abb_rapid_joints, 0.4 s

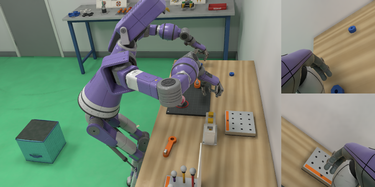R joints 127 56 -96 128 -123 86 -93, 490 -180 171, 0 0 -100, 97 -23 0, 45, tips 15 17 125, 24 77 125, 6 77 126, -10 40 66. L joints 87 75 -70 88 76 -43 11, 554 433 54, 0 0 -100, -100 8 0, 44, tips 15 -17 125, 23 -77 125, 7 -76 125, -10 -40 66. Torso joints 406. Base. Camera 216 -1323 970, -6 83 -55, 99 -1 -12
T_ROB_R: MoveAbsJ [126.7,55.8,-96.2,128.0,-122.5,85.5,-92.6], vmax, fine, tool0;
T_ROB_R: g_MoveTo 45.3;
T_ROB_R: Set_thumb [15.3,16.7,124.6];
T_ROB_R: Set_index [24.1,77.1,125.5];
T_ROB_R: Set_middle [6.1,77.1,125.5];
T_ROB_R: Set_ring [-10.3,40.5,65.7];
T_ROB_L: MoveAbsJ [87.5,75.1,-70.1,87.8,76.3,-43.1,10.7], vmax, fine, tool0;
T_ROB_L: g_MoveTo 44.0;
T_ROB_L: Set_thumb [15.1,-17.3,124.5];
T_ROB_L: Set_index [23.4,-76.6,125.4];
T_ROB_L: Set_middle [6.6,-76.1,125.3];
T_ROB_L: Set_ring [-10.0,-40.5,66.1];
Set_torso [406.4];
Set_base [0.0,0.0,0.0];

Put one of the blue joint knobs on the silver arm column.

T_ROB_R: g_MoveTo 45.2;
T_ROB_R: Set_thumb [15.3,16.6,124.6];
T_ROB_R: Set_index [24.1,77.2,125.5];
T_ROB_R: Set_middle [5.9,76.4,125.5];
T_ROB_R: Set_ring [-10.3,40.5,65.8];
T_ROB_L: MoveAbsJ [83.7,72.9,-71.0,84.4,75.2,-38.0,10.2], vmax, fine, tool0;
T_ROB_L: g_MoveTo 32.1;
T_ROB_L: Set_thumb [15.1,-24.3,124.5];
T_ROB_L: Set_index [23.4,-70.3,125.4];
T_ROB_L: Set_middle [6.6,-69.6,125.4];
T_ROB_L: Set_ring [-10.0,-39.7,65.5];
Set_base [-0.1,-0.2,0.0];
